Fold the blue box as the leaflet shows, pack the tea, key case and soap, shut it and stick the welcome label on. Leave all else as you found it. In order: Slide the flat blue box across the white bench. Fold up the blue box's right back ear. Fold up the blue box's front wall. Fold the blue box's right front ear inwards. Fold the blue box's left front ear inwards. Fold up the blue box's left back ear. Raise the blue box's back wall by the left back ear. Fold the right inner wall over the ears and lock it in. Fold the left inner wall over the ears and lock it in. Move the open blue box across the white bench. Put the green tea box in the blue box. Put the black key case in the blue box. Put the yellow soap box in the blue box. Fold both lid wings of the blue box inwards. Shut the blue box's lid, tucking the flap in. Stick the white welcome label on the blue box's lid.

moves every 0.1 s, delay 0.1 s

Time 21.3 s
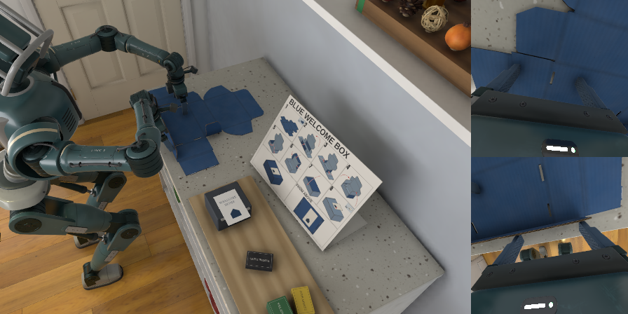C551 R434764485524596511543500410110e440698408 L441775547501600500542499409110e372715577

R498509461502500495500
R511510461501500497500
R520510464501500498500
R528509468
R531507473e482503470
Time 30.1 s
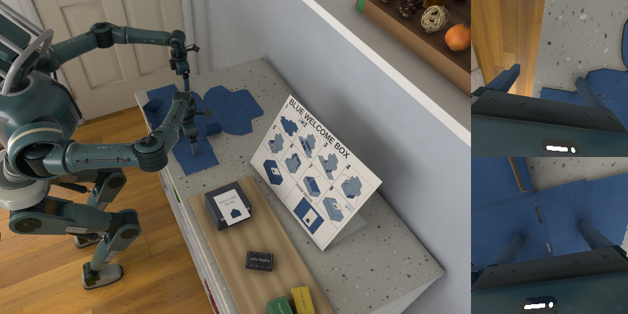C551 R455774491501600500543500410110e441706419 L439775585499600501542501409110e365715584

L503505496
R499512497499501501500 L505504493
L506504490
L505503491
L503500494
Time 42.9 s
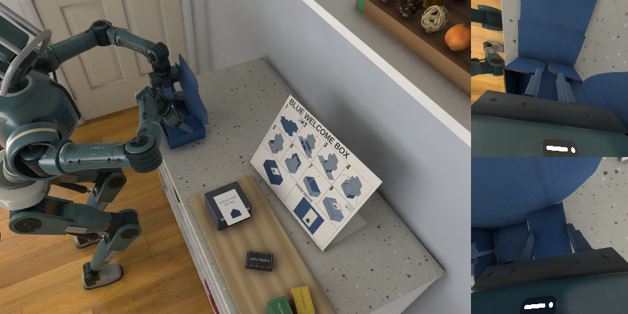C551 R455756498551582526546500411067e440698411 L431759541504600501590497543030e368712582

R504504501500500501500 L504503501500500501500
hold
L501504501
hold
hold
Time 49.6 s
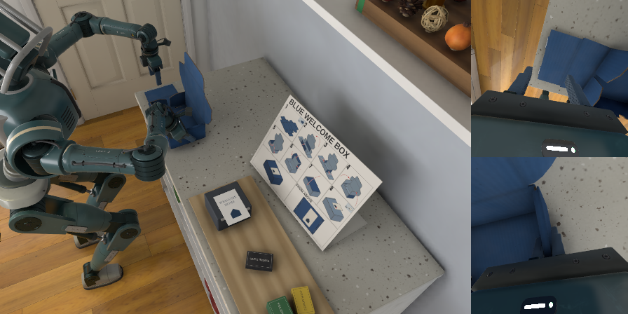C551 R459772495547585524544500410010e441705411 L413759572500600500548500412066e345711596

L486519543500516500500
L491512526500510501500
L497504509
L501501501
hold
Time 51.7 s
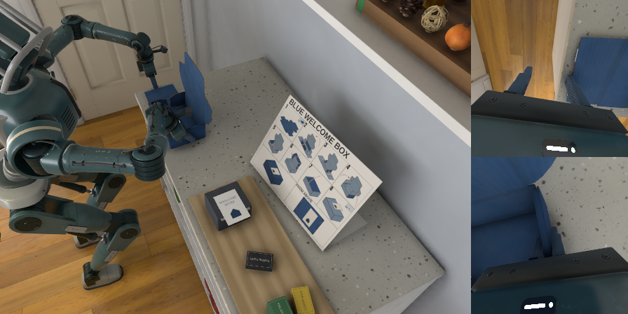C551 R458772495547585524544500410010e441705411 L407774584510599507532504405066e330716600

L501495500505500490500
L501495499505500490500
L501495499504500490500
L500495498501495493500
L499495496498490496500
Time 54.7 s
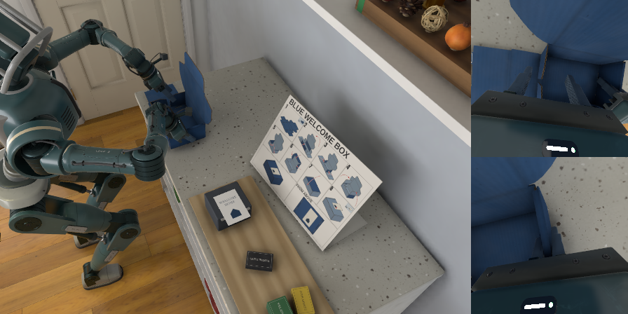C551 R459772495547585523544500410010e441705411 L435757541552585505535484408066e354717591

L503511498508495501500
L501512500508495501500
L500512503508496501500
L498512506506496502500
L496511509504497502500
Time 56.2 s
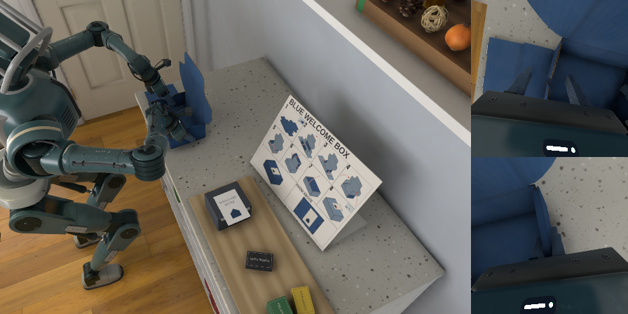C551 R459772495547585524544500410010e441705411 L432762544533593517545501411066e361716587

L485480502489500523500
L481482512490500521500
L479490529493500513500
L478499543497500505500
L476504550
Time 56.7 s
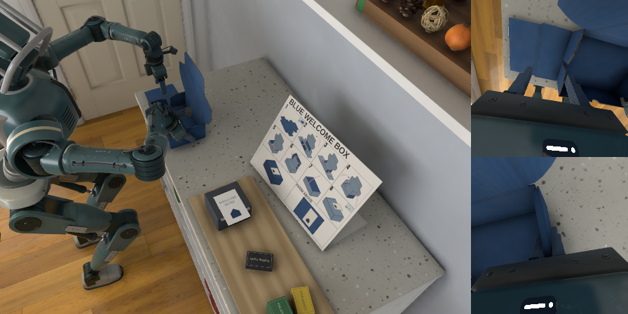C551 R459772495547585523544500410010e441705411 L420753554501600500545500411066e356711590

L477505550
L479509549500503501500
L480516549500505501500
L483523547501508501500
L486526542501510500500
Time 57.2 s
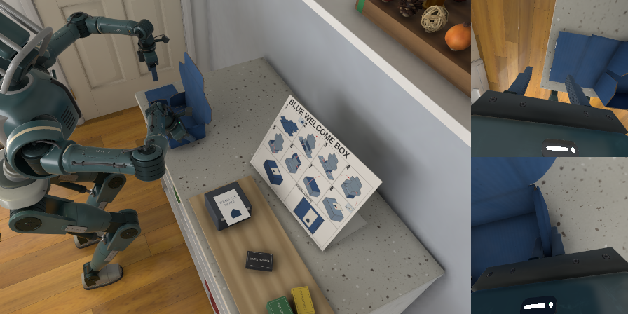C551 R459772495547585523544500410010e441705411 L409759578500600500540500408066e340712598

L492518526500507500500
hold
hold
hold
L501501500
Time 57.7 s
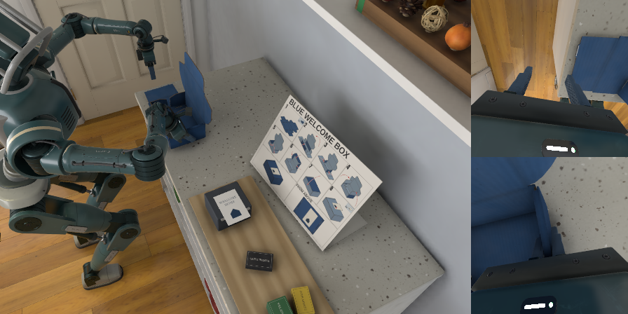C551 R459772495547585523544500410010e441705411 L406764587501600500532500405066e332715599

hold
L502509499501500501500
L503523497
L503528497501500501500
L502521498
L501513499
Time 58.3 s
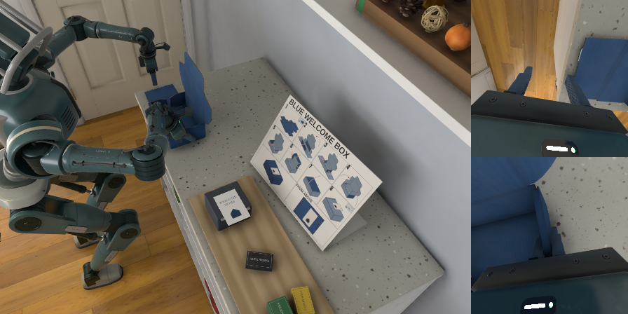C551 R459772495547585523544500410010e441705411 L407774586499600502532502405066e334718599

L501509500
L502506498
L503504496
L504504495
L505503493
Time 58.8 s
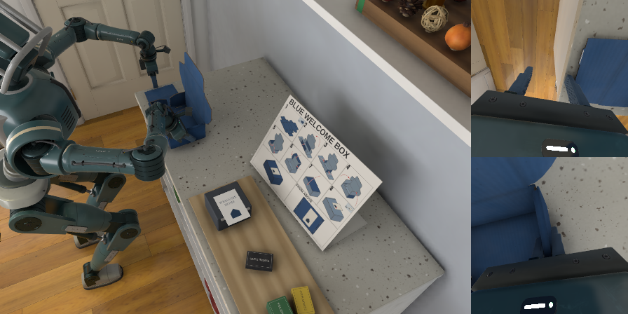C551 R459772495547585523544500410010e441705411 L407775585499600502532502405065e334718599

L505502493501500498500
L503499495503501494500
L502497497505501490500
L502495497505500489500
L502494497504500489500
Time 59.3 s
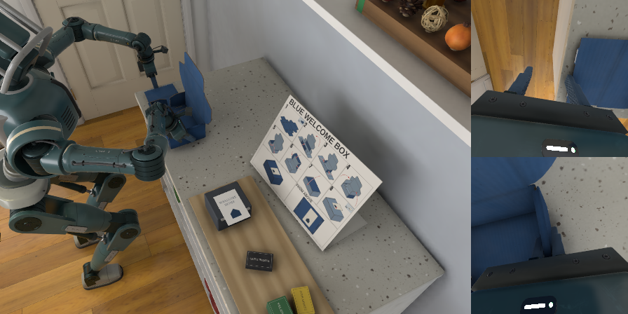C551 R459772495547585523544500410010e441705411 L408774584509599508532504405065e332718599

L502494496504501489500
L502494496504501490500
L503495496504501490500
L502495496502498491500
L500494494499493494500
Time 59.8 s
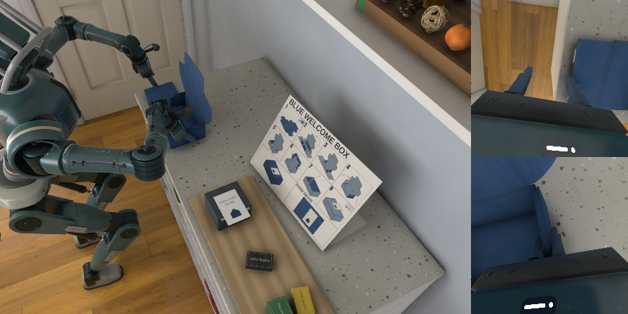C551 R459772495547585523544500410010e441705411 L408771583528595517534507406065e324718600

L500493493496490497500
L500493492495489497500
L501491491496492498500e500495501
L503487491497497499500
L505483489
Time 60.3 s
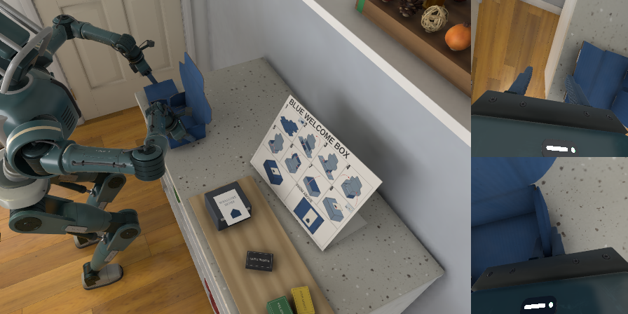C551 R459772495547585523544500410010e441705411 L407767581530594518549500413065e322717601

L507480486
L509477482
L511474478499500500500
L513474474
L515475471
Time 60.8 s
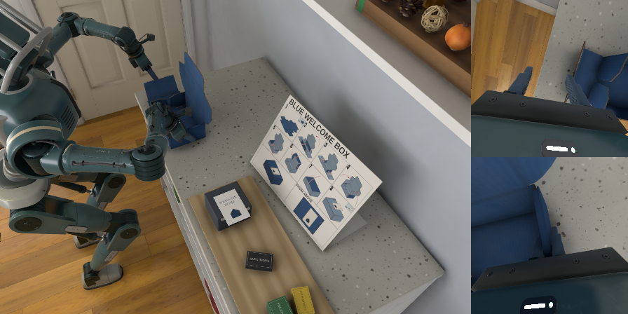C551 R459772495547585524544500410010e441705411 L412753571530594516549499413066e332713600

L516479469
L516484468
L519490468500502500500
L523495469501505500500
L524500472501505500500
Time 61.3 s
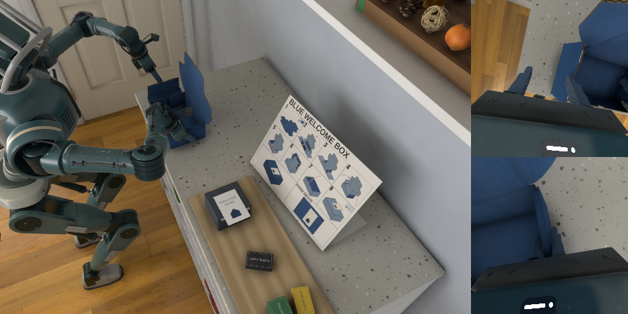C551 R459772495547585523544500410010e441705411 L421745554531594516546499411066e350710594

L520504474499503498500
L519508476496502495500
L520513476494503493500
L519518481493504491500
L515520490493505490500
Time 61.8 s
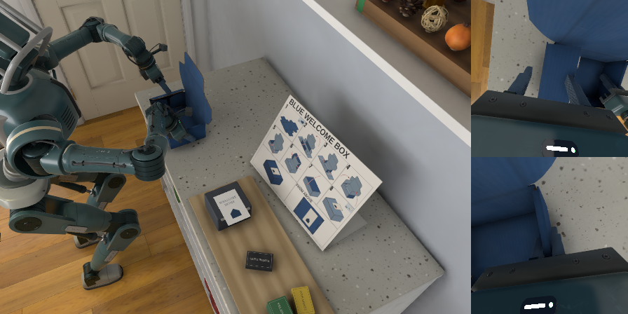C551 R459772495547585523544500410010e441705411 L431749542539592508541491409066e358712589

L511520498496504490500
L509518501500502492500
L508515499503500494500
L508511496505498496500
L507510495506497498500
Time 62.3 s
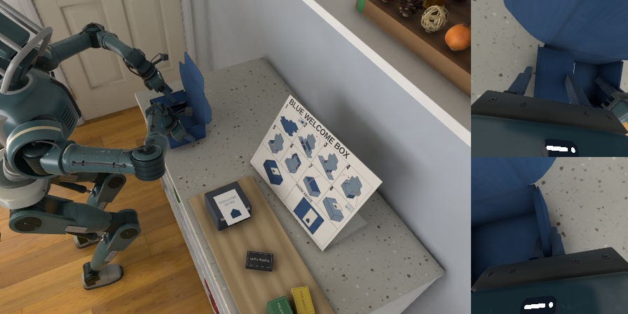C551 R459772495547585523544500410010e441705411 L436757540552585504535483408066e355720590

L505511496507496500500
L502512499508495501500
L500512502508495502500
L499512505507496502500
L498512508506496502500
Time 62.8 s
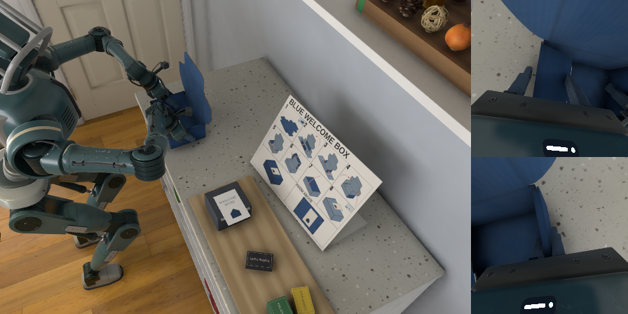C551 R459772495547585523544500410010e441705411 L437763539551584520542496409066e361721586

L496511510
L495509512
L496505510
hold
L500501502
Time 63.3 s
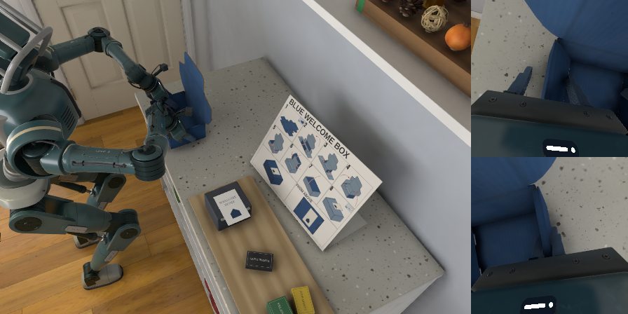C551 R459772495547585523544500410010e441705411 L435766543549584524545500410067e360722587

hold
hold
hold
L501501501501500501460
L501501501501500501460
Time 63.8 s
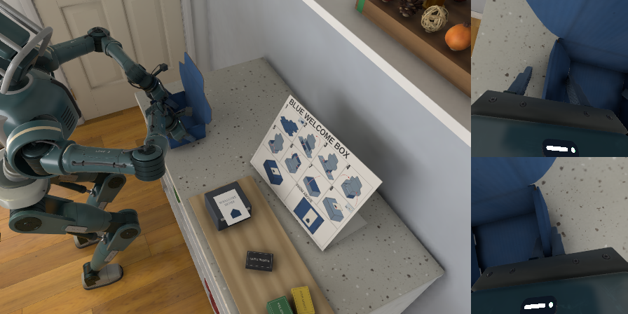C551 R459772495547585523544500410010e441705411 L435767544549584524545500410066e359722587

L501500501500500500460
L501500501500500500460
L501500501500500500460
L501500502500499500466
hold
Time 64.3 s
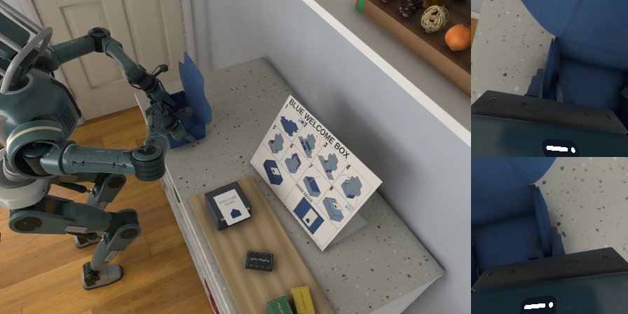C551 R458772495547585524545500411010e441705411 L435767542549584524544499410022e360722586

hold
L500502504502500501500
hold
hold
hold
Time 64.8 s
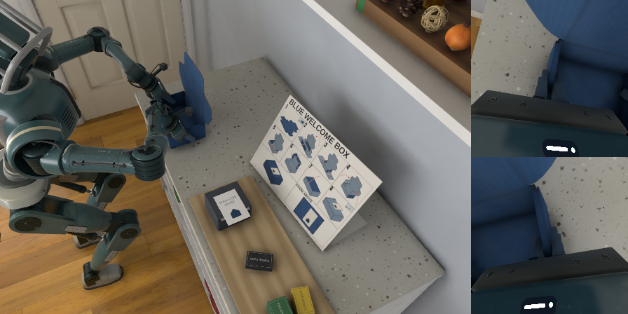C551 R459772495547585524544500410010e441705411 L435766544549584524545500411009e359722587

hold
hold
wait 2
L501524500500500500507
L501542500
L501544500500501501507
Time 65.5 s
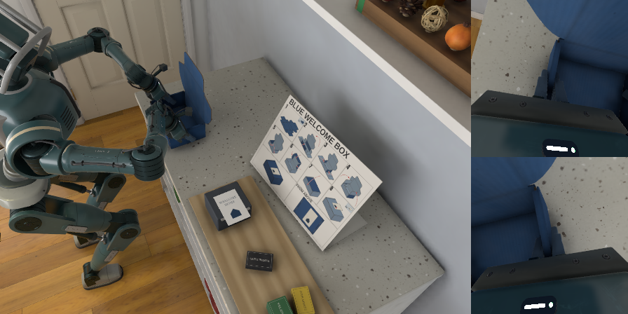C551 R459772495547585524544500410010e441705411 L435769544550583525545500411010e359723587

R502511499501500497507
L500522501
hold
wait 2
R501504499 L501513501501500499500
R501497499500500499500 L502504501
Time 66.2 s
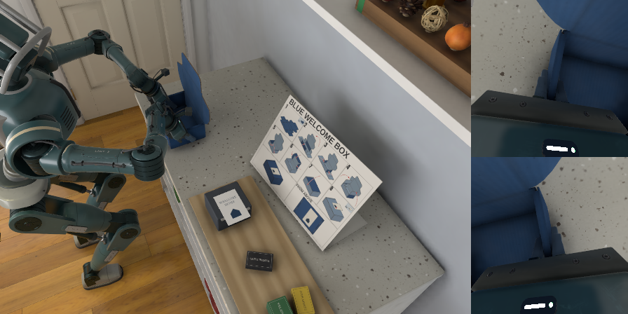C551 R459772495548585524544500410010e441706411 L435773544548585524545500411009e359725586

R503490501 L503495502501500499500
R506484505 L506487504501500499500
R510486510501501500500 L512486510501501500500
R516492514 L520491514
R519496515500502501500e501496515 L524496517500502500500
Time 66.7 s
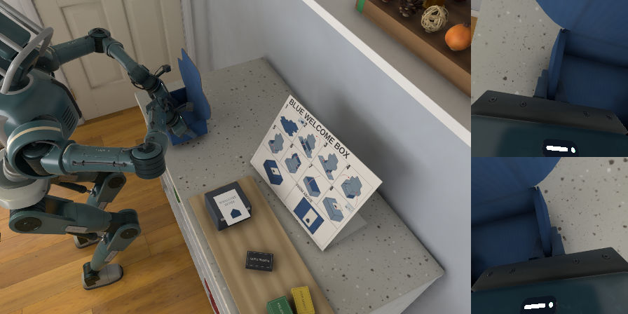C551 R462767498549584523543499410010e441703414 L439768547548584524544500410009e360722586

R517498515e501497516 L523497516500502500500
R510499510500501500500 L514498511
R503500503
hold
hold
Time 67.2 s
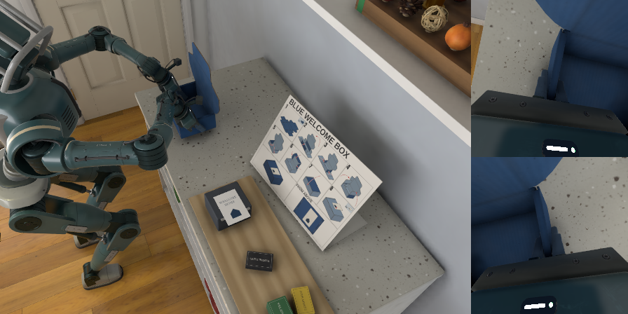C551 R468766503549585522541499409010e441703418 L446767552549585522542500409009e361720586

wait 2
B500499500
B502495500
L501501500 B504488500
B506481500
B508476500
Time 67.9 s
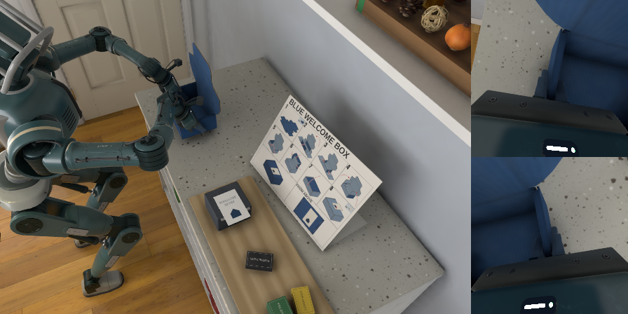C551 R470766501549584521541499409010e443703417 L448767551549584522542500409009e362720584

B509472500
B510469501
B511467501
B512466500
B512465500
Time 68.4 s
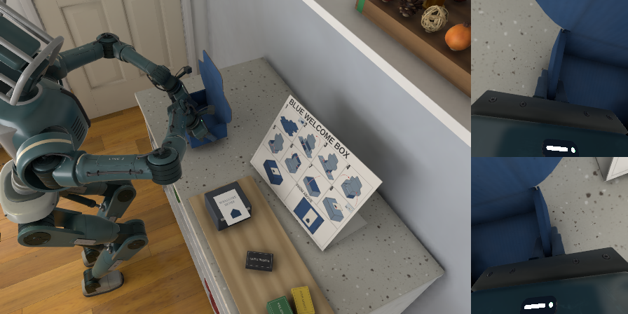C551 R481766489549584521541499409010e454703405 L459767539549585522542500409009e373721572

B511466500
L500500500 B510469500
B509473500
R499500501 B508477500
B506482500
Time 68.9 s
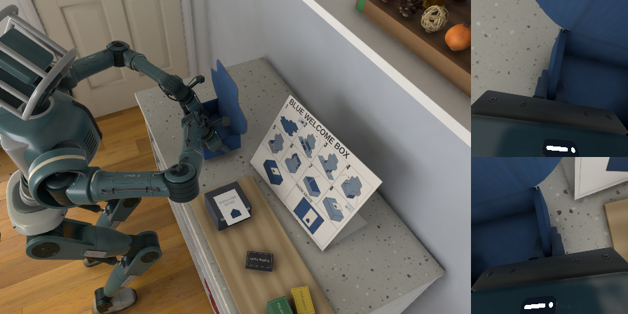C551 R494766476549584522541499409010e467703391 L471767525549585522542500409009e386721559

B504487500
B502493500
hold
hold
hold
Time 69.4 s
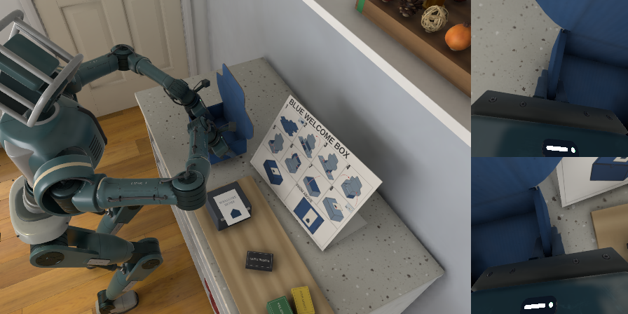C551 R498766471549584522541499409010e471703387 L476767520549585522542500409009e390721554

hold
R500501500500500500500 L500501500500500500500
R501506500 L501506500
R502511500 L501511500
R502514500 L501514500
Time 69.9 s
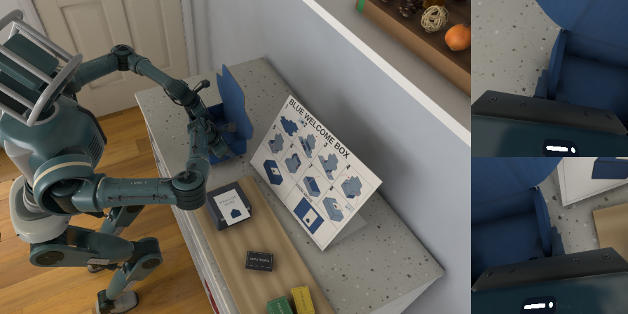C551 R498768471549584522541499409010e471703387 L476769521549585522542500409009e390721554

R502514500500499501500 L501513500
R501508500 L501507500
R501503500500500500500
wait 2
R500500500500500500500 L500500500500500500500
hold
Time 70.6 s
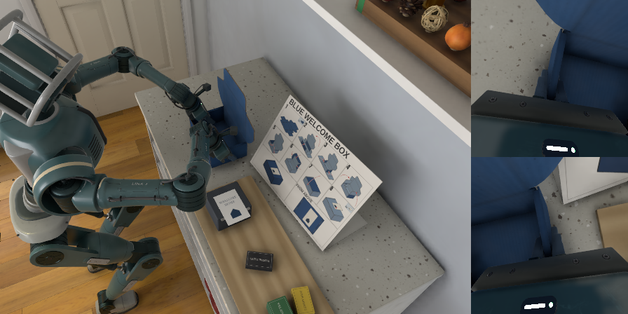C551 R499772471548585522542500409010e471706387 L476772521548585522542500409009e391723553

hold
hold
R500501500500500500540 L500501500500500500540
R500501500500500500540 L501501500500500499540
R500502500500500499540 L501502500501500499540
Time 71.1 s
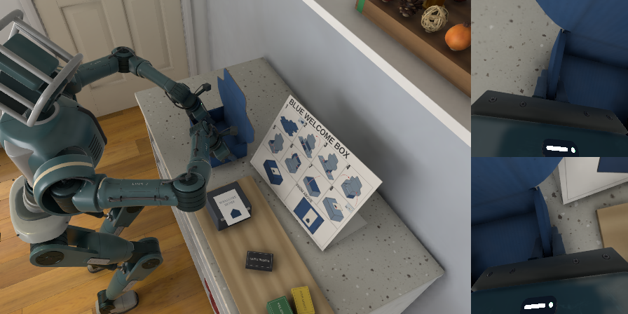C551 R499771471548585522542500409016e471706387 L476772521548585522542499409015e390723554

R501502500501500499540 L500503500501500499540
R500502500500500500540
R500502500500500500540
R500502500500500500540
R501502500500500500540
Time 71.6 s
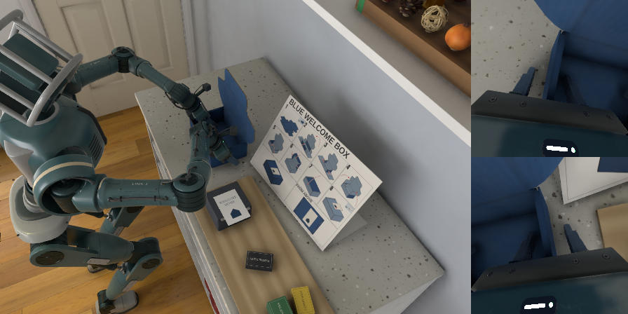C551 R499772471548585522542500409065e471706387 L476772521549585522542499409060e390723554

R501502500500500499540
R501502500500500499536
R500502500
hold
hold
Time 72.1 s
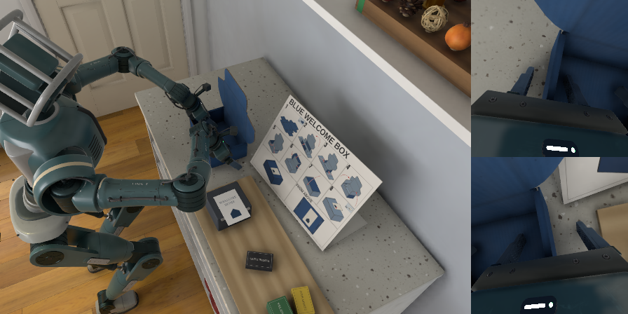C551 R499772471548585522542500409106e471706387 L476772521548585522542499409060e390723554

hold
R500495500 L500495500
R501477500 L500477500500500500500
R501459499 L500458501500500500500
R501452498500500500500e498475495 L499451502500500501500
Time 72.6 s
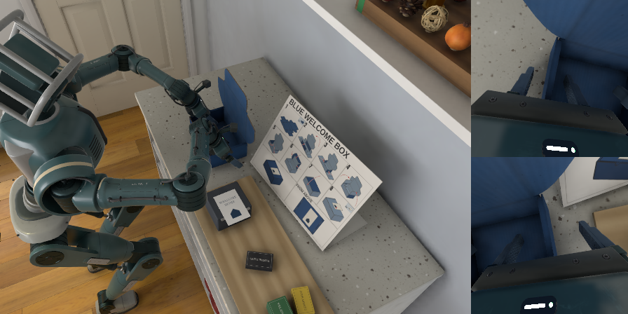C551 R499762471548585522542500409110e471702386 L476763521548585522542499409060e391718554

R503458488499501501500e497477488 L494458511499500504500
R508471466499501502500e495485468 L484473533496500510500
R513482448499501502500e491492449 L476486551494500515500
R515488439499501502500 L472491557492500518500
R514491438499501502500 L475494548493500515500
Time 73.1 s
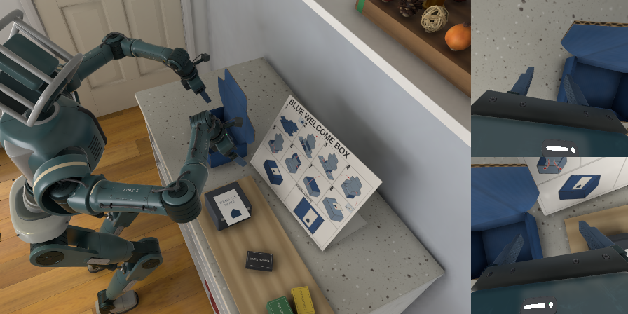C551 R503747451546586521541500409110e467695367 L467749539530594514542500409060e382710560

R515491437499501503500 L487496526496500508500
R515491437498501503500 L496500507
R515491437498501502500e475502457
R514492437498502502500e474504461 L500501500
R514494437499502503500e473506465
